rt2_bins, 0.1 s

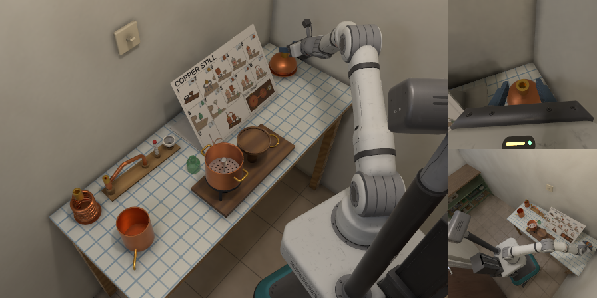R 807 -308 129, 82 0 -57, 0 -100 -1, 58. Base. Camera -214 616 1258, 51 -31 -80, -52 -85 0

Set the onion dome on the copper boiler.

0 131 128 122 128 128 128 121 128 128 128
